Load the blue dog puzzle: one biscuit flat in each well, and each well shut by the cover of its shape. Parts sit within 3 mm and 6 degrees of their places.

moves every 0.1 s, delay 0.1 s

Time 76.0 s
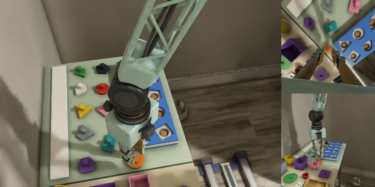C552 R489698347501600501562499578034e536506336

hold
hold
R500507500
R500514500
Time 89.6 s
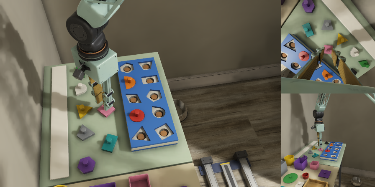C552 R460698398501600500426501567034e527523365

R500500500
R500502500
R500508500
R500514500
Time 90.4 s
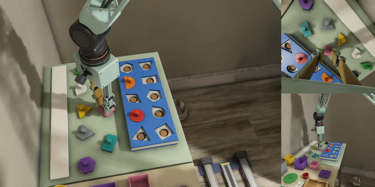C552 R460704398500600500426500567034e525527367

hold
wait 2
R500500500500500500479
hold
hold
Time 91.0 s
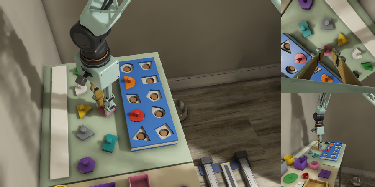C552 R460705398500600500426500567033e525527367

hold
hold
R500500500500500500495
R500498500
R501492500500501500500
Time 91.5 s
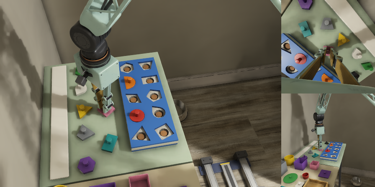C552 R460704398500600500426500567015e525527367

R503483498500502500500
R511472494500504500500
R522465488500506500500
R533467482500506500500
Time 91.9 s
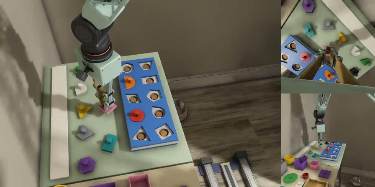C552 R464694395499600500430499571015e532517363

R541477478499507499500
R546487475499507498500
R548492475499507498500
R549497474499507498500
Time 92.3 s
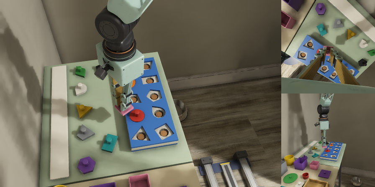C552 R483687386498600501437498578015e545504357

R548501474499507497500
R547506474498507497500
R546509475498507498500
R539513479499506498500
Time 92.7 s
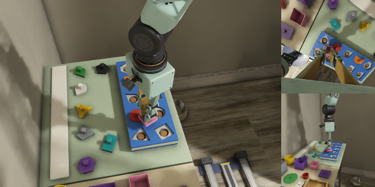C552 R503689375498600501446499584015e552498353

R531514483499505498500
R518514491499504498500
R508512496
R502507499
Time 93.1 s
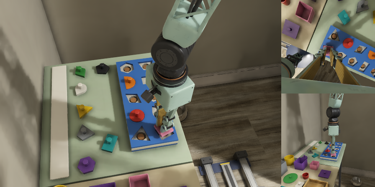C552 R512694371499600500451500587015e551499353

hold
hold
hold
R500503500
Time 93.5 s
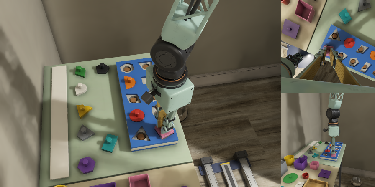C552 R513695371500600500451500587015e550499354

R500507500
R499508500
R500506500
R500503500
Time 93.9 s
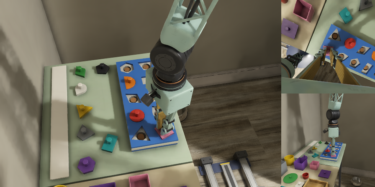C552 R512697371500600500451500587015e548501355

R500502500
hold
hold
R500501500500500500518
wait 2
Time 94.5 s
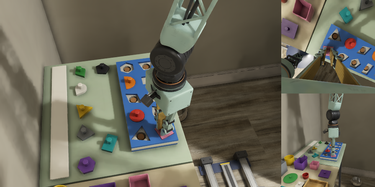C552 R512698371500600500451500587017e548502355

hold
hold
hold
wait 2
R500492500
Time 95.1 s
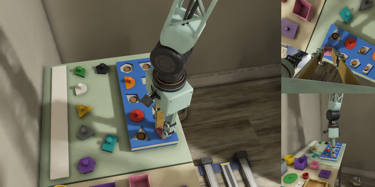C552 R512698371500600500451500587034e547502355

R497484499
R485479497
R469481496
R457488494
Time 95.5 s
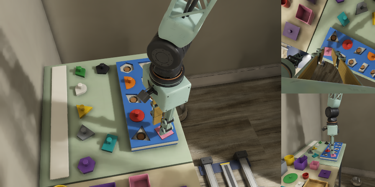C552 R506690370500600500451500587034e551498350

R451496493
R448504492
R448506492
R450509492
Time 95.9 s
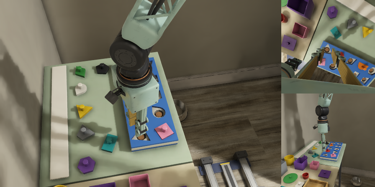C552 R485690366502600500451501587034e541504346

R452512492
R459514494
R469515495
R482513497
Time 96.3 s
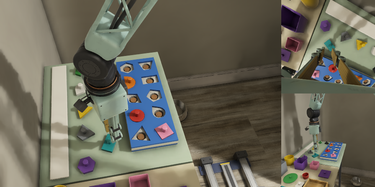C552 R468695363502600500451501587034e530513344

R492511499
hold
hold
hold
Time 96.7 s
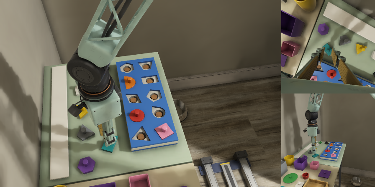C552 R466698363501600500451500587034e528515345

hold
R500509500
R500515500
R500517500
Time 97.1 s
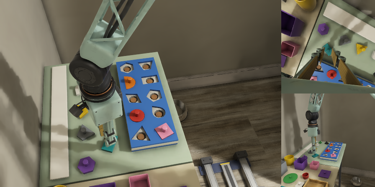C552 R466701363500600500451500587034e526517345

R501511500
R500506500
R500503500
hold
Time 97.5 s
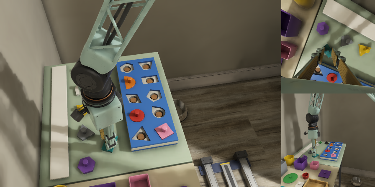C552 R466704363500600500451500587034e524519346

hold
hold
R500500500500500500479
hold
hold
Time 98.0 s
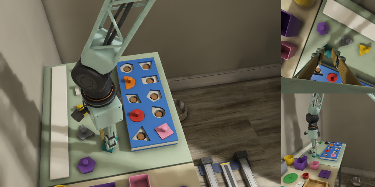C552 R466705363500600500451500587022e524519346

hold
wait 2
R500496501500501500495
R500489501500503500500
R503478506500507500500
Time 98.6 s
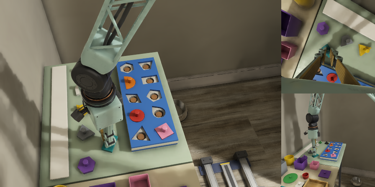C552 R466703363500600500452500588016e526517346

R508470515500513500500
R514468526500517500500
R518474535500518499500
R521482541500519499500
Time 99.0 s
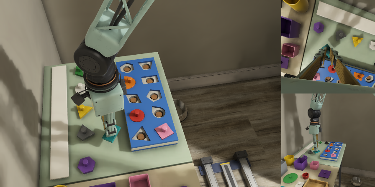C552 R470691371499600500470500595016e536509350

R523488544500519499500
R524492544501518499500
R523496544501518499500
R523499544501519499500
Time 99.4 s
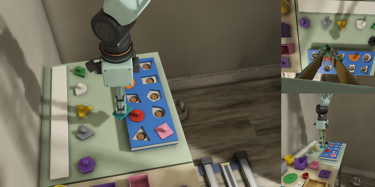C552 R479687389499600499497501600016e543507361

R524501545501519499500
R524503544501519499500
R524504544502519499500
R523506544502518499500
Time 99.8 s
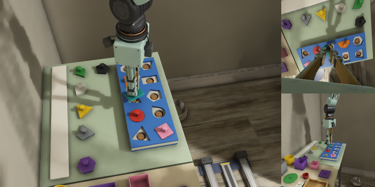C552 R489687408499600498525502597016e549508373

R523508544502518499500
R521510541501517499500
R518511534501515499500
R513512523502511499500
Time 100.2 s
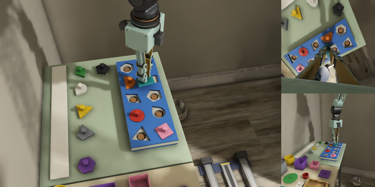C552 R498690426500600498549502587016e553512384

R507512512502506500500
R502508504502503500500
hold
hold
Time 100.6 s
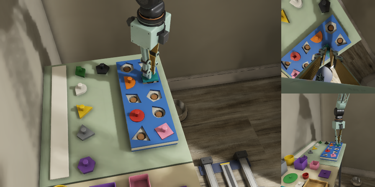C552 R500695431500600500557500582016e552514387

hold
hold
R500504500
R500507500
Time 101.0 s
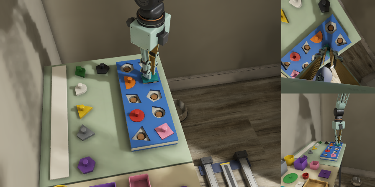C552 R500695431500600500557500582016e552514387

R500508500
R500506500
hold
R500501500
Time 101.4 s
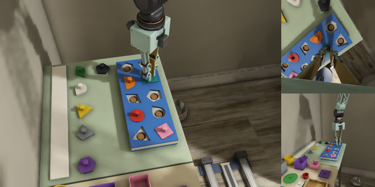C552 R500698431500600500557500582016e551515388

hold
hold
R500501500500500500518
hold
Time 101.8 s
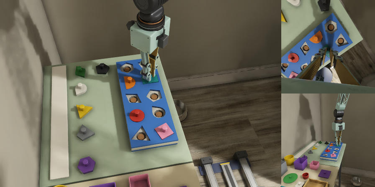C552 R500698431500600500557500582016e551515388

hold
hold
hold
hold
R499491501
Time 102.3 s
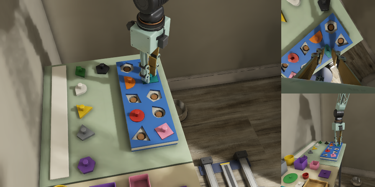C552 R500698431500600500557500582034e551515388

R495483502
R481478508
R464481515
R453488520
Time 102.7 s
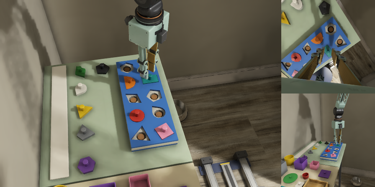C552 R495691433500600500557500582034e550514386

R449495522
R447502523
R447505523
R448509523
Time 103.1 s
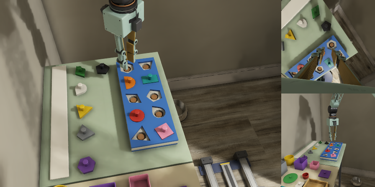C552 R474689441502600499557500582034e540526389

R450513522
R456517519
R465518515
R479516509
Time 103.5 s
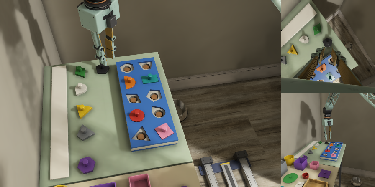C552 R454694449502600499557500582034e529541394

R491513504
R498507502
R499503501
hold
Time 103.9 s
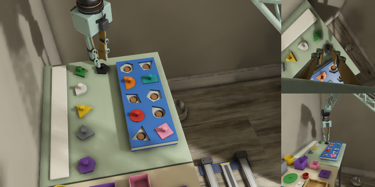C552 R451698451501600500557500582034e527544395

hold
R501508501
R500515501
R500517500
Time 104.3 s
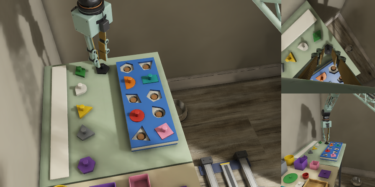C552 R451700451500600500557500582034e526546395

R500512500
R500506500
hold
hold
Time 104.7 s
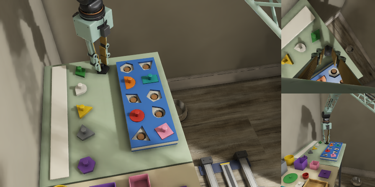C552 R450705451500600500557500582034e525548396

hold
hold
R500500500500500500479
hold
hold
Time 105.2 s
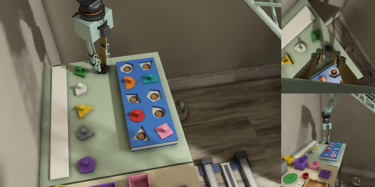C552 R450704451500600500557500582032e525547396

hold
hold
R500500500500500500495
R500499500
R501493500500499500500
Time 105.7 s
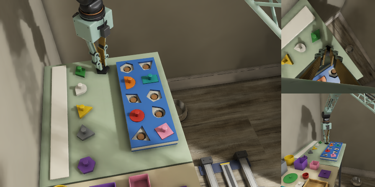C552 R450704451500600500557500582015e525547396

R503485498500497500500
R511474492500495500500
R520468484500492500500
R529469476500490499500
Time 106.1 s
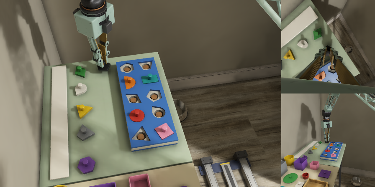C552 R455695448499600501550500586015e531538392

R535477472499490499500
R539485469498490498500
R541489468498490498500
R541493467498490498500
